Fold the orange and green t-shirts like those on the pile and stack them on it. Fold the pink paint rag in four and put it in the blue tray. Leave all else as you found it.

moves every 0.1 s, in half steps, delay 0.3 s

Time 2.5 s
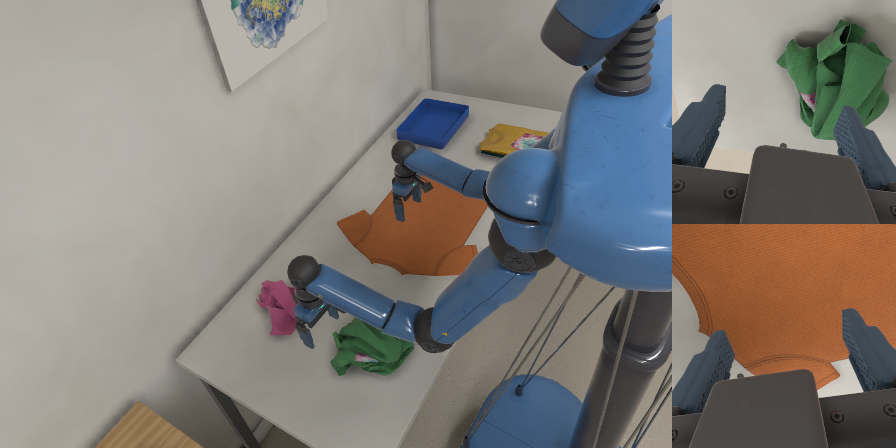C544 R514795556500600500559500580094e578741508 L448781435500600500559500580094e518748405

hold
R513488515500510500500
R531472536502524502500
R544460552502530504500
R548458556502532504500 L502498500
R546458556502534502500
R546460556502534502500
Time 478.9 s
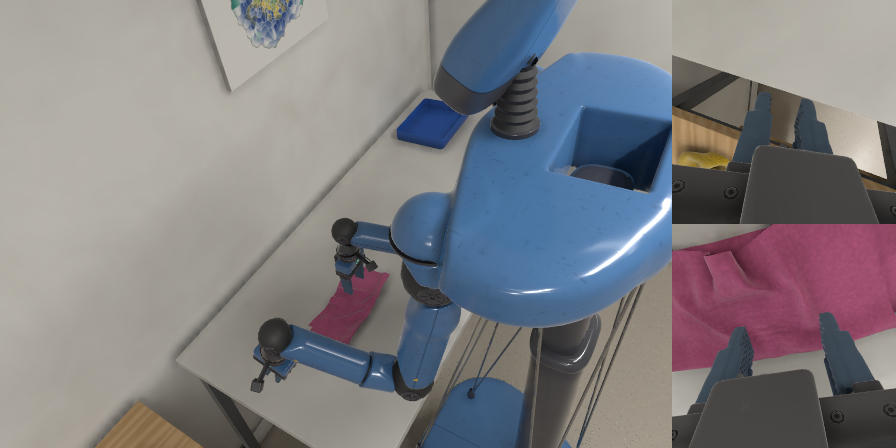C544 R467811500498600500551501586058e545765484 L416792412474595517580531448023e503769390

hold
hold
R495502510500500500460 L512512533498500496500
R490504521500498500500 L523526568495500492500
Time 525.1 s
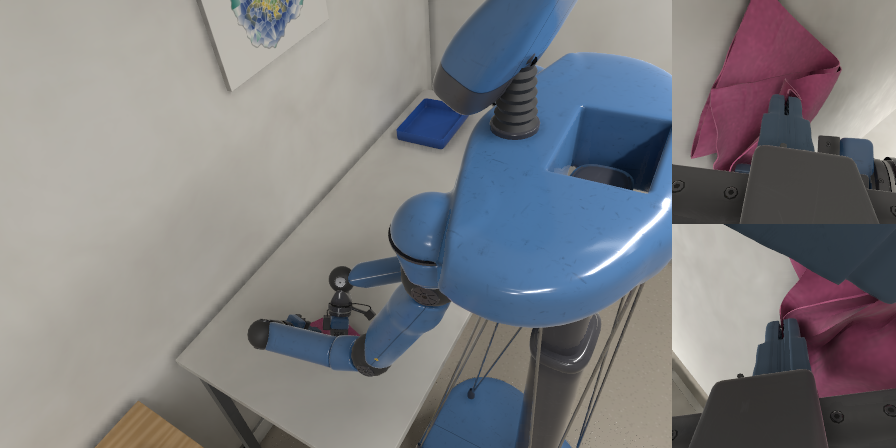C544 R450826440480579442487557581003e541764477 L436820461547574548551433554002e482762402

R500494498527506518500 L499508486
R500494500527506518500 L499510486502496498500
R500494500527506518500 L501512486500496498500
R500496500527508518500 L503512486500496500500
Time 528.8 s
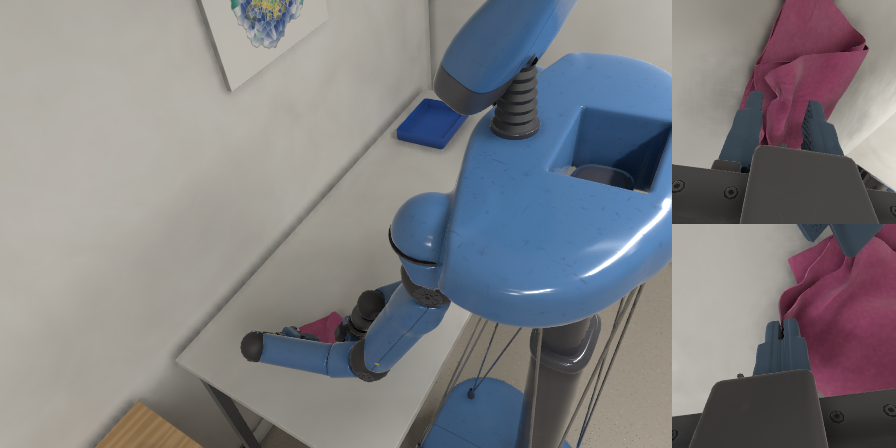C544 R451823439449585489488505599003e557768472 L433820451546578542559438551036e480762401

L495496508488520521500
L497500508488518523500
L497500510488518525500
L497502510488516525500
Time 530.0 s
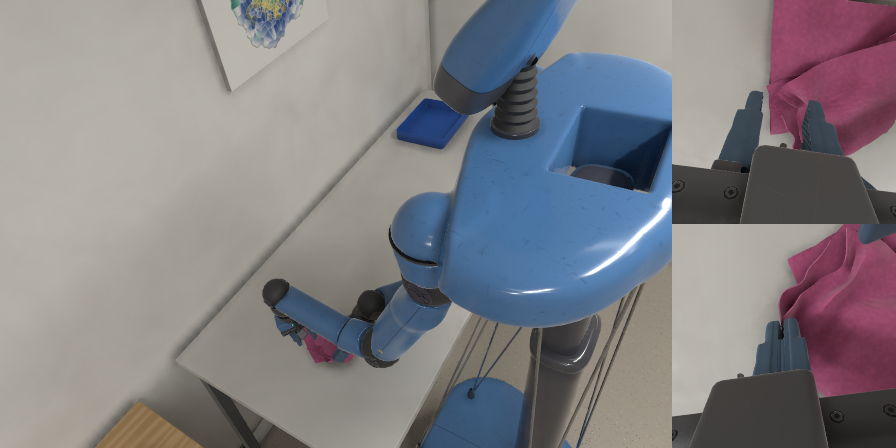C544 R451823439449585489488505599003e557768472 L429818455513599504595486529036e488763408

R502500500500496504500 L506516494497498510506
R502502500497494508500 L513530489495494518500
R502504498497496508500 L515534489493494517500
R502502498498496506500 L511528491495496516500
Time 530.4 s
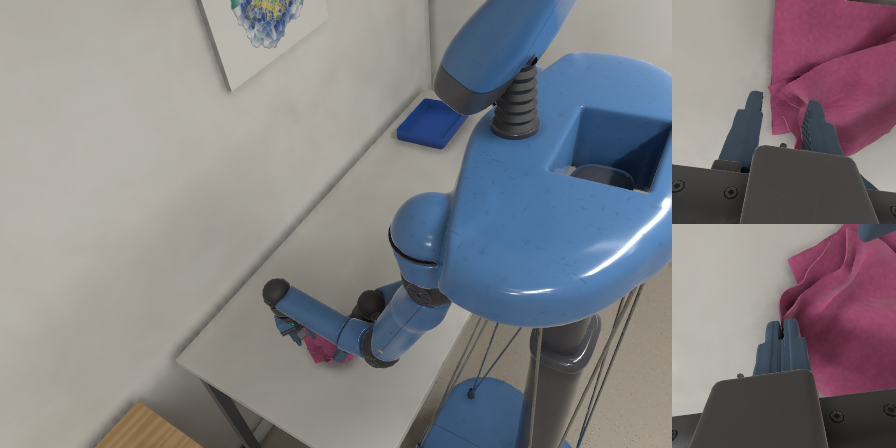C544 R451823439448585489487505599003e558769472 L429818455512599504595487529036e489764407

R502502500 L504524494
L500520498
L500518500500500500500
L500516500
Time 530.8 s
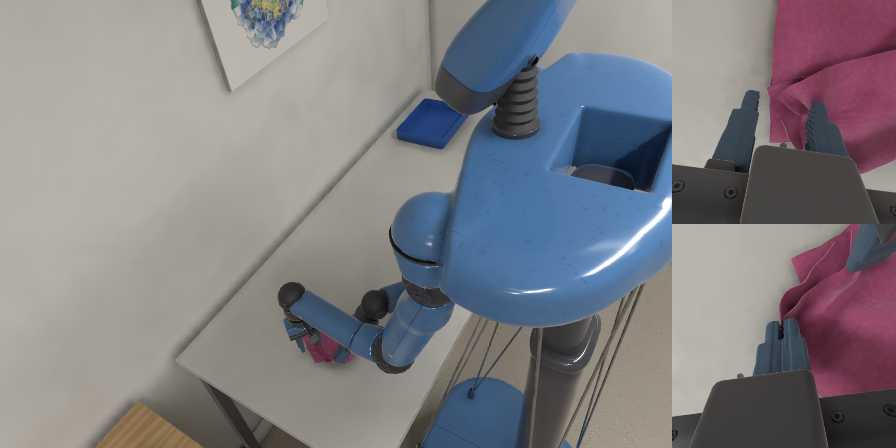C544 R452824439445582485483507598003e560769473 L432826452500600500595500532042e496766404

L500508500
hold
L500504500
hold
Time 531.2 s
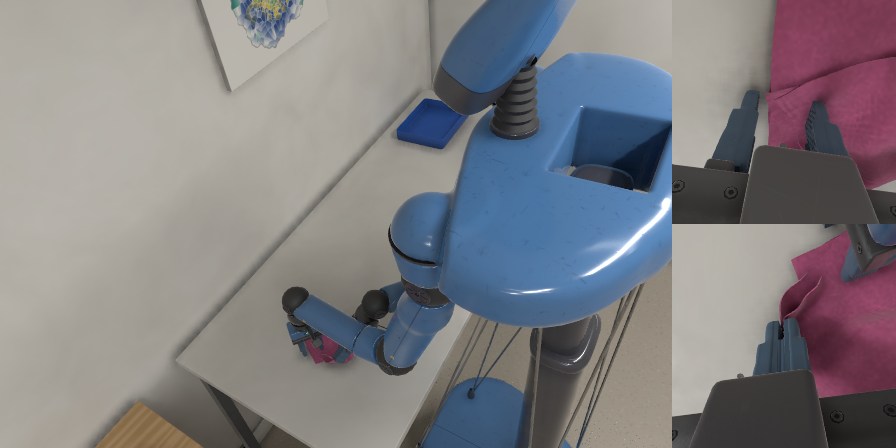C544 R452824439445582485483507598003e560769473 L431829453500600500595500532042e495766404

hold
R500500500
L502504500500500500478
L506504500
L508504503500500498500
L510504503502500494500
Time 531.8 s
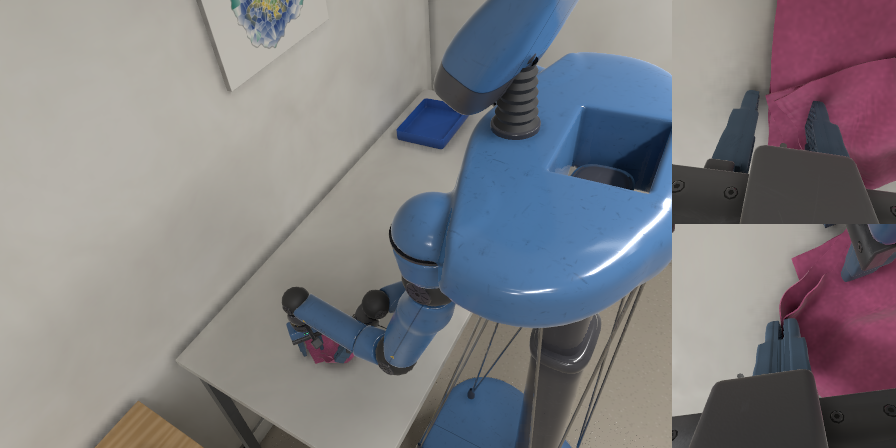C544 R452824439445582485483507598003e560769473 L432829453500600500595500532042e495766404

L508504503502500494500
L502504500500500496500
hold
hold
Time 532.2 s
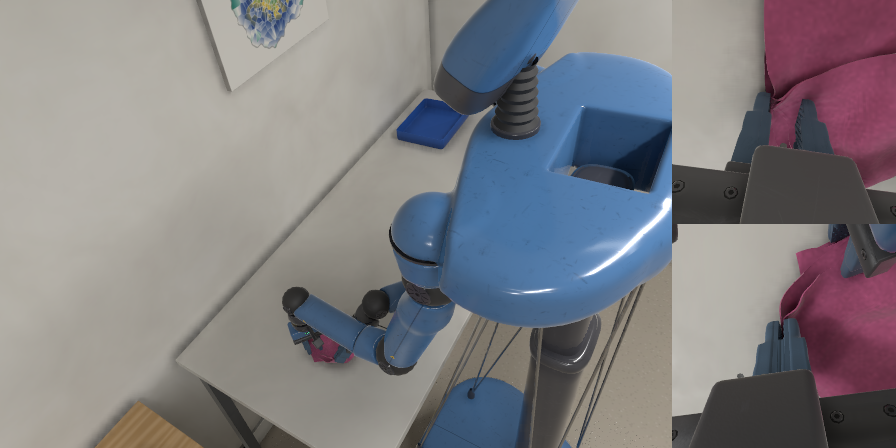C544 R452824439445582485483507598003e560769473 L433829453503600501595497533021e495766404

L504502500500500496490
L508502501503500492490
L508502501505500488490
L508500503505500484492
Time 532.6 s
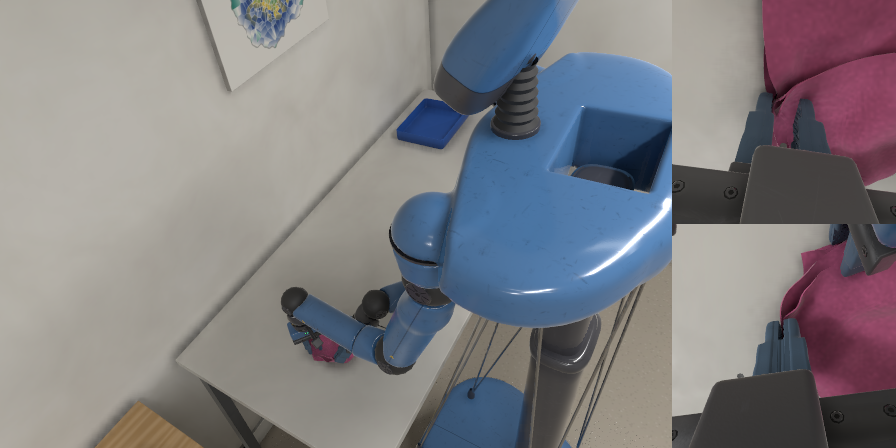C544 R452824439445582485483507598003e560769473 L433829453505600501594495532021e495766405

L506500502505500486494
L500500500503500490500
L500502500500500494500
L500502500
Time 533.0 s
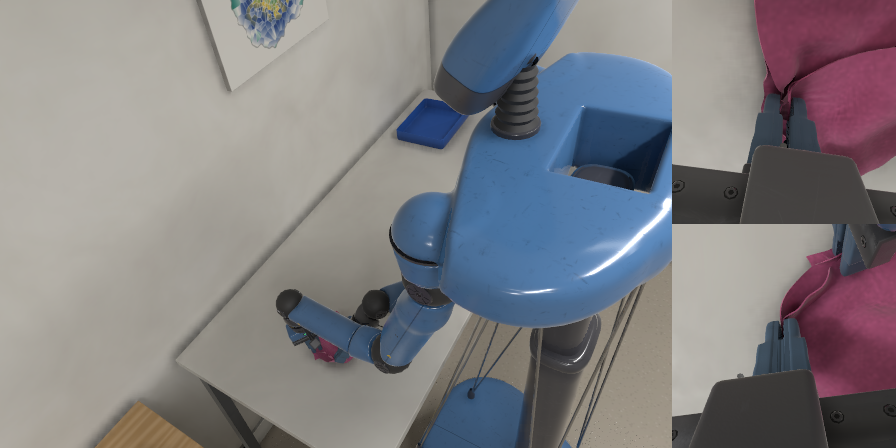C544 R452824439445582485483507598003e560769473 L435828454514599505593485532005e492765405

hold
hold
hold
L500492504502500496500
L500482506505500490500
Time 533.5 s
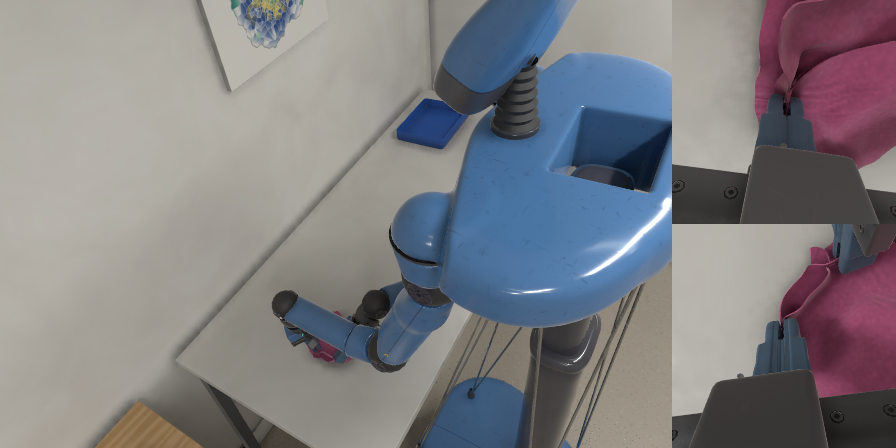C544 R452824439445582485483507598003e560769473 L435828454517598505593482532004e491765406

R502496500 L499476508505500490500
R504492502 L499474508506500494500
R506486502498500498500 L501474510508500497500
R508482503496500496500 L503476510510500497500
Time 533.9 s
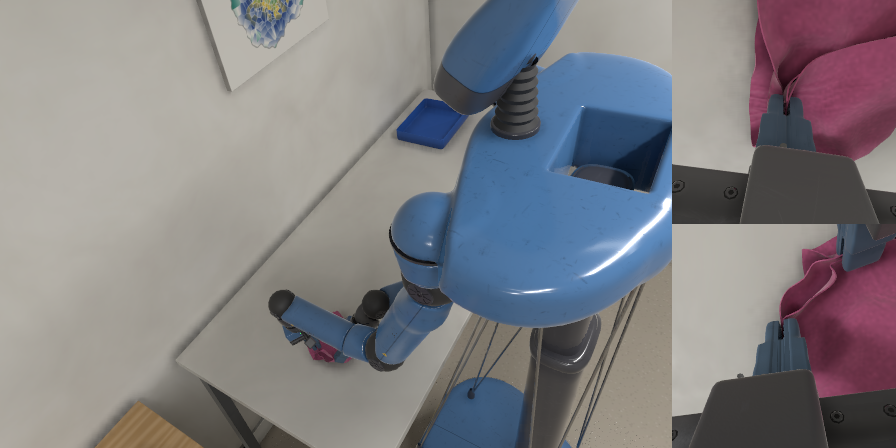C544 R452824439445582485483507598003e560769473 L435825455522597508592477532004e489764406

R510480505 L501474512510500499500
R508482505498500498500 L501478510508500501500
R506490502 L499486508506500500500
hold
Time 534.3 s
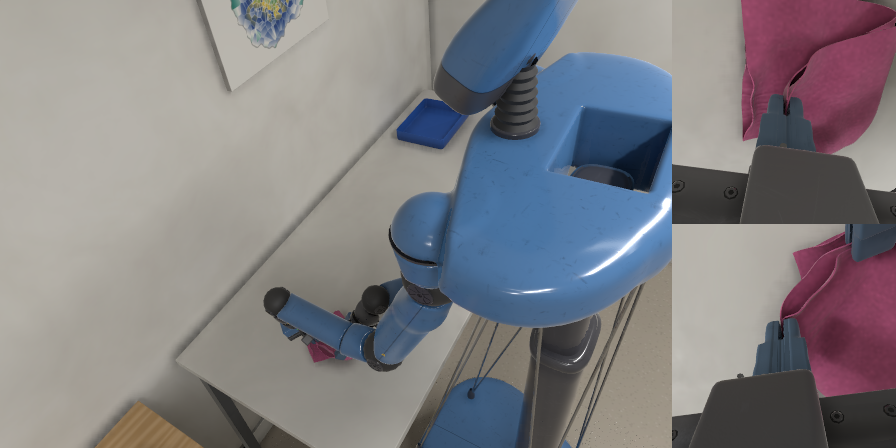C544 R453820440446583484484508598003e561769474 L435820457524596514591473530004e489764406

hold
L498498502
R504498498 L500496504
R509488509 L507486511
R517476519 L515476519
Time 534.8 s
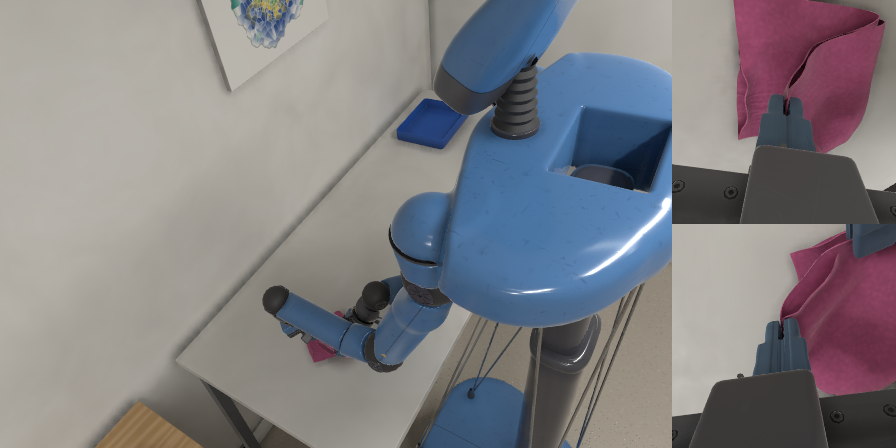C544 R454819441446583484484509598003e561769474 L436818457525596516591472529004e489764406

R520470526 L518470525
R518468527500500498500 L520468526
R518468527 L522470524
R516470525 L520472524
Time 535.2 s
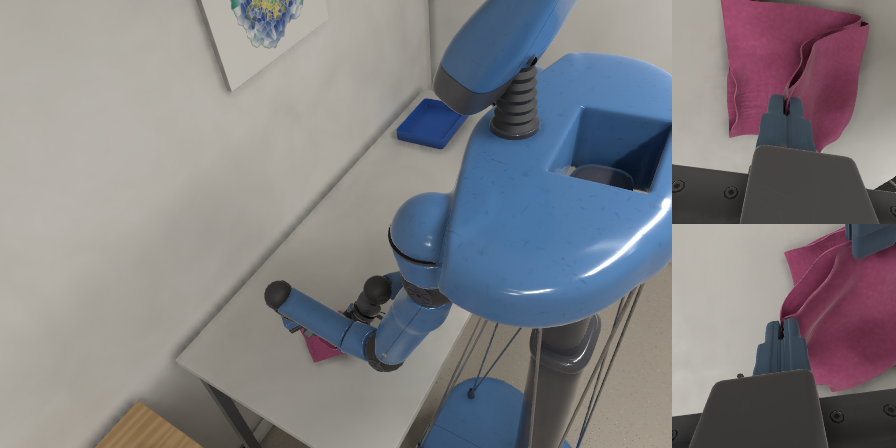C544 R456814444446583483484509598003e565770475 L438814461524596516591472529004e490764406

R518474527 L520474526
R520474530 L520474530
R520474532 L522474532
R522476532 L522474532
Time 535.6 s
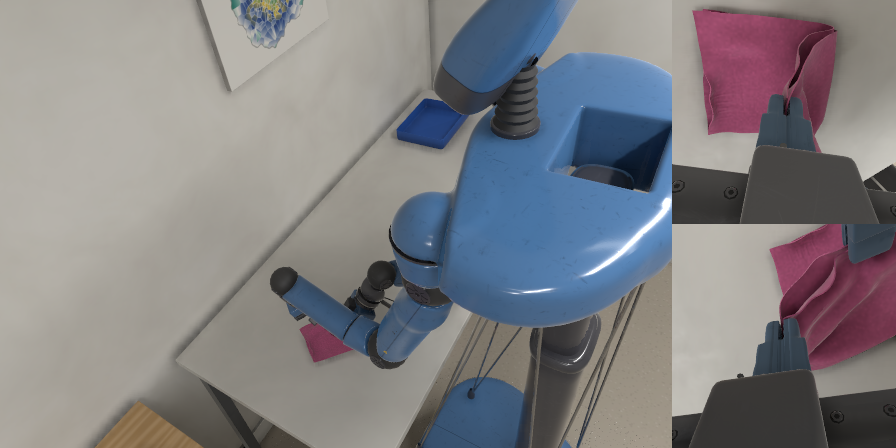C544 R460807451447583483484509598003e569770477 L443807466524596516592472529003e491764408

R522476532 L520476530
R520478530 L520476530
R520482530 L522480532
R520486534 L521486534
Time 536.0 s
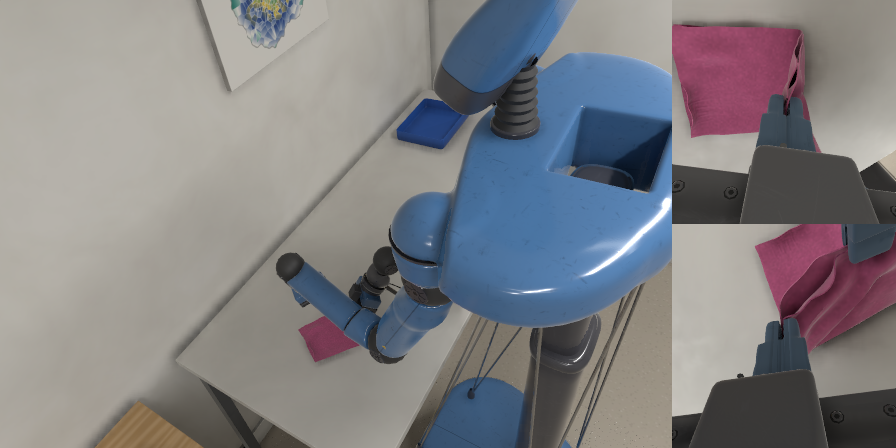C544 R465802458447583483484509598003e573771478 L447802473524596516592472529003e491764411

R521492536 L521492536
R523498538 L521498538
R521500540 L521500538
R521500538 L523498538
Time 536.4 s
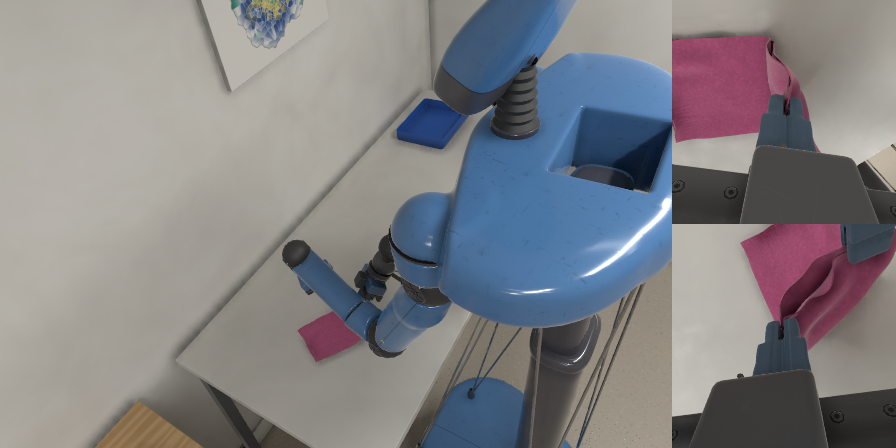C544 R469799465447583483484509598003e578771478 L452799481524596516592472529003e492763415

R521500538 L523498538
R523500538 L521500538
R521504538 L521504538
R521508538 L521508538
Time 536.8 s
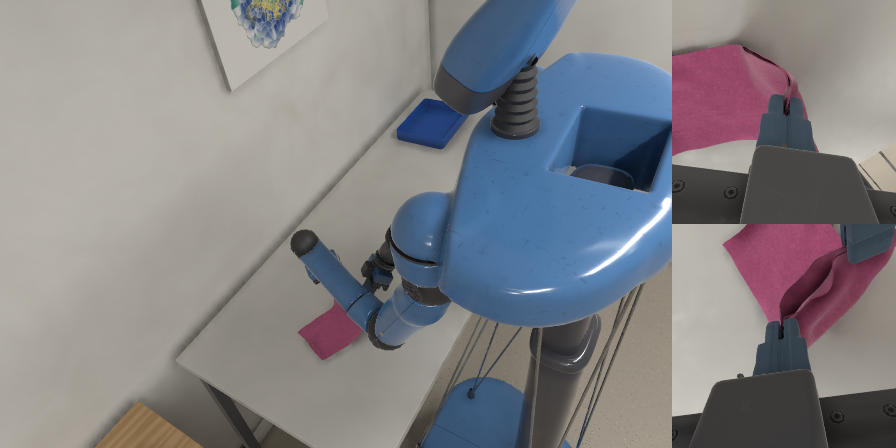C544 R474799473447583483484509598003e582770478 L457799489524596516592472529003e492761419

R519510538 L519510538
R519512536 L519512536
R519514536 L519512536
R519514538 L519512538
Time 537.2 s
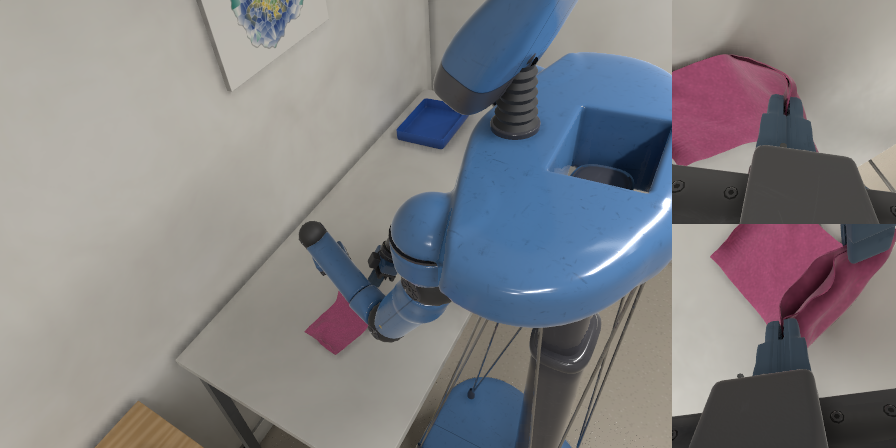C544 R479800482447583483484509598003e586770476 L462800498524596516592472529003e492760423

R519514538 L519512536
R521514536 L519512538
R521514536 L519512538
R519512538 L519510538
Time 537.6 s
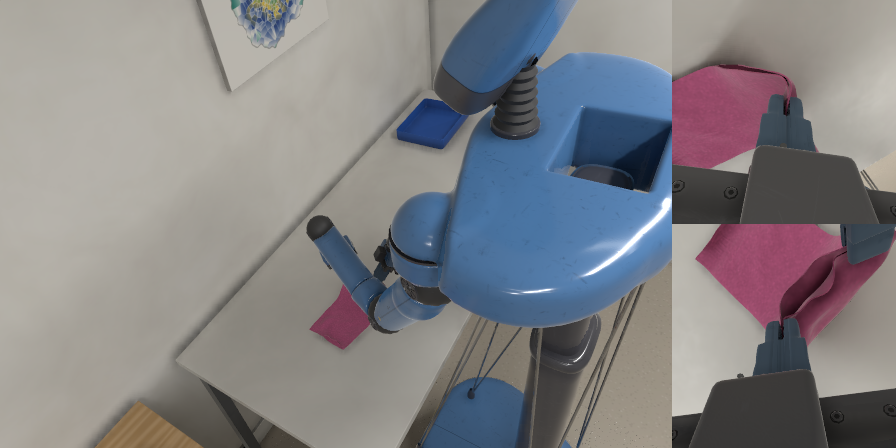C544 R483803490447583483484509598003e588770474 L466803506524596516591472529003e493758428

R519510538 L519510538
R519510538 L519510538
R519510538 L517508537
R517510535 L518508533
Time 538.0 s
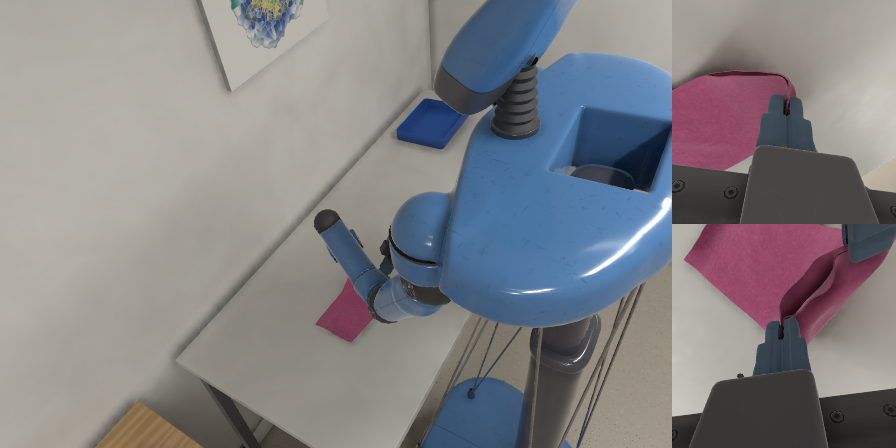C544 R488806498447583483484509598003e589769472 L471806514524596516591472529003e493755434

R510506523 L510506521
hold
hold
hold
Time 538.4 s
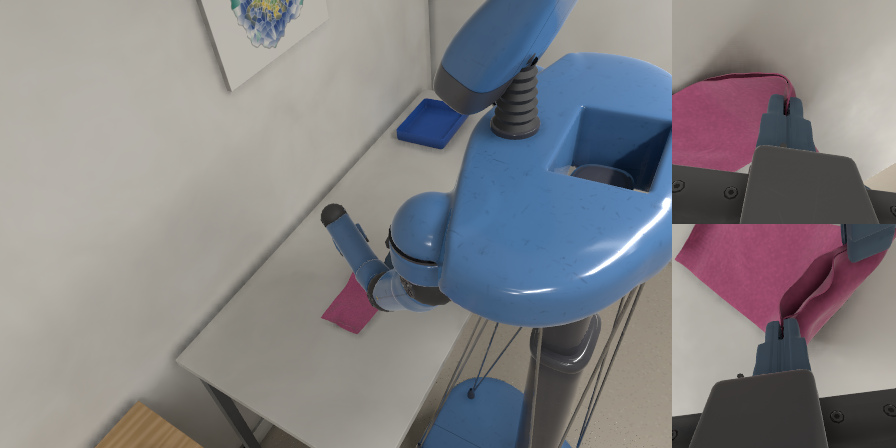C544 R491808506447583483484509598003e588769470 L474808521524596516591472529003e494751439

hold
R494490494500498500500 L494488494500498500500
R489478489500496500500 L487478487500496500500
R487474487500494500500 L483476483500496500500
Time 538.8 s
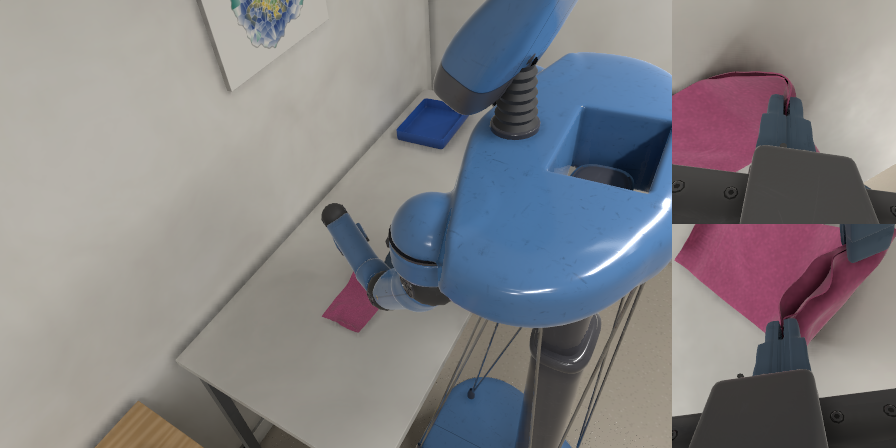C544 R491808505447583483484509598003e588769470 L474808521524596516591472529003e494751439

R487476485500494500500 L483476483500496500500
R485478483500494500500 L483480481500494500500
R485482483500494500500 L484484479500494500500
R485486481500494500500 L484484477500494500500
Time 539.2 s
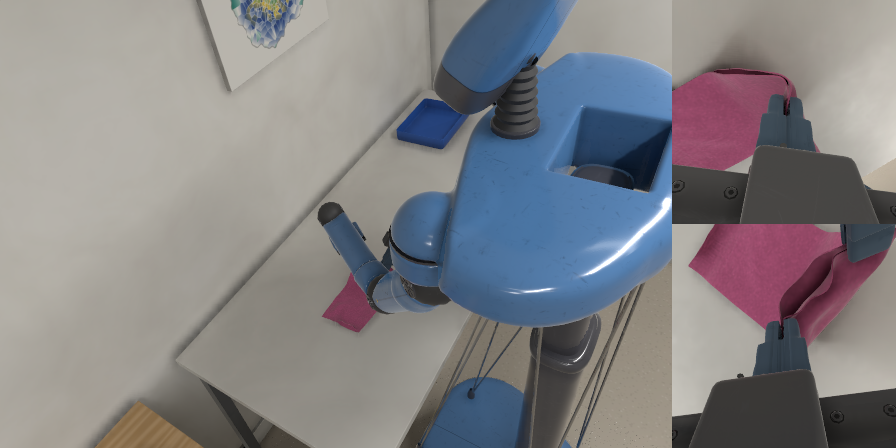C544 R489803503448583482480509598003e586770472 L471803518524596517591472532003e493753436

R485486481500494500500 L482484477500494500500
R485486481500494500500 L482488477500494500500
R483486481500494502500 L480488476500494500500
R484492479500494502500 L480492476500494500500
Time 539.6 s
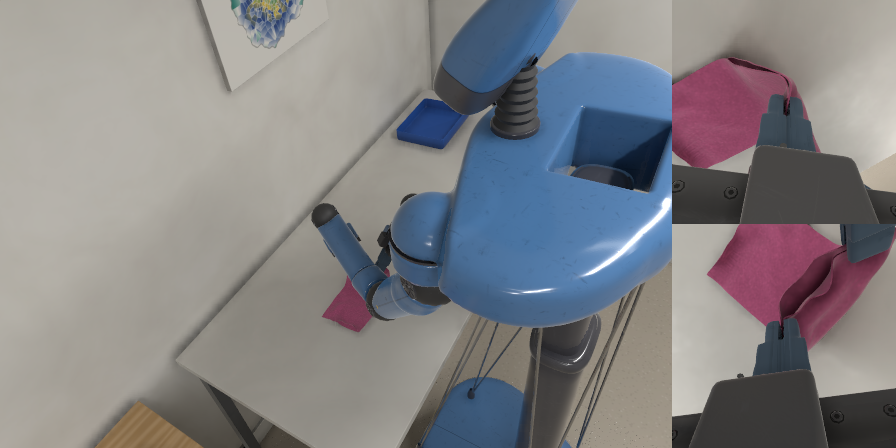C544 R485800499449583479476509597003e584770474 L467799513523596519589472536003e492755433

R484498477500494500500 L482498477
R484500477 L482502475500496500500
R482502477500498500500 L482504473
R482504475500496500500 L482504473498498500500
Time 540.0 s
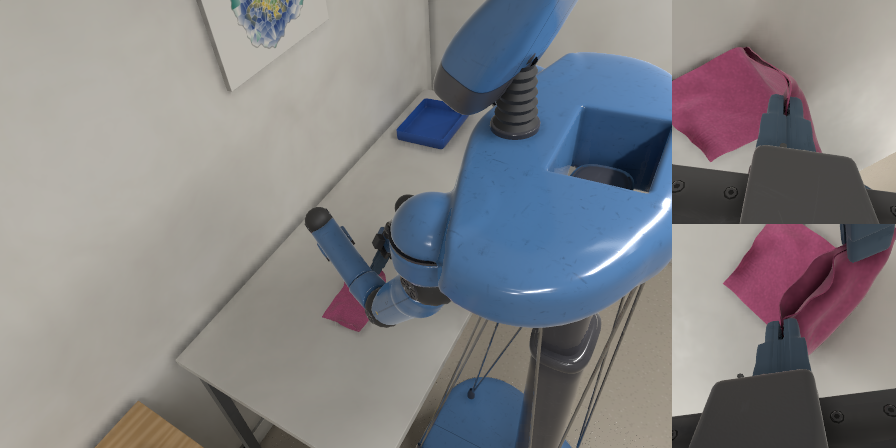C544 R482798494449583477471509595003e582770476 L463798508522596520588472539003e491756429

R486504477 L482504475498496500500
R491502485500498500500 L489502485500498500500
hold
hold
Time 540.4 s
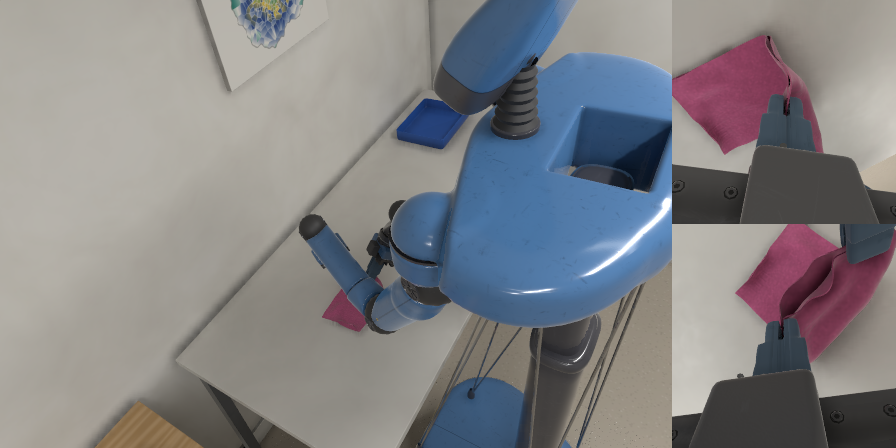C544 R478799489450583476470509595003e580771477 L458799502522596520586472542003e491758426

hold
hold
R495506492 L493506491
R487512483500498500500 L487512481500498500500
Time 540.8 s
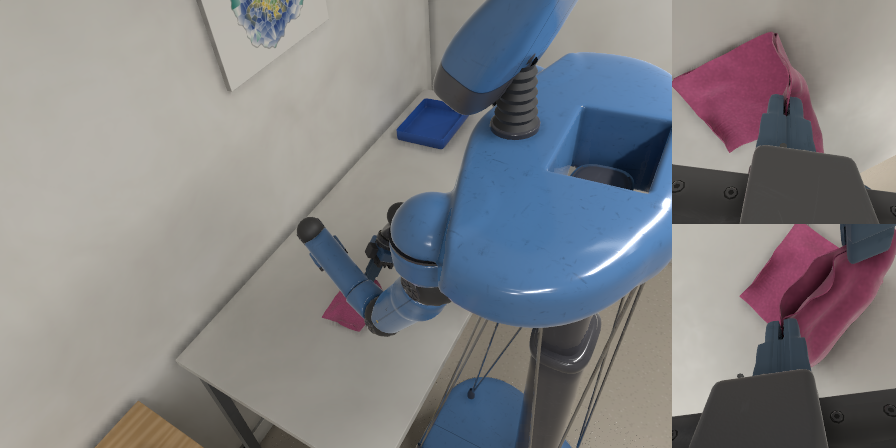C544 R477799488450583476469509595003e580771477 L458799501522596520586472542003e491758425

R486514479 L486514477
R486514479 L486514479
R488514479 L486514479
R488512479500498500500 L486514479500498500500
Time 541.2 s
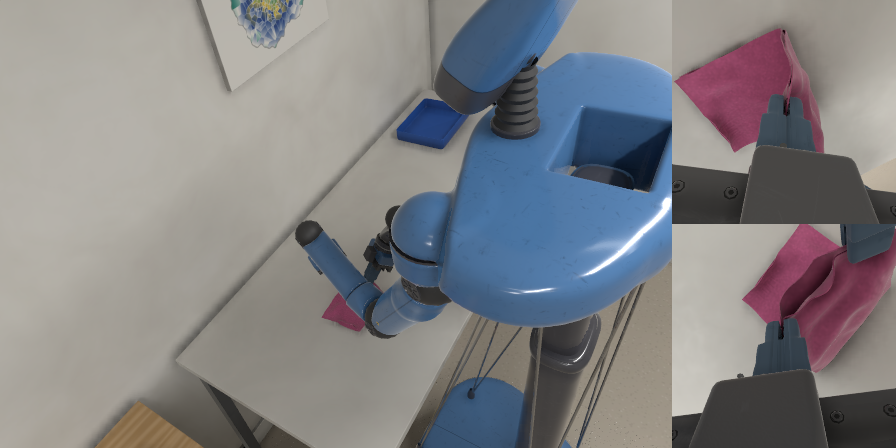C544 R475801485450583476469509595003e579771478 L456801498522596520586472543003e491759423

R488512479 L486514479
R488514479 L486514479
R487518481500498502500 L489518481500498500500
R489520483 L489520483
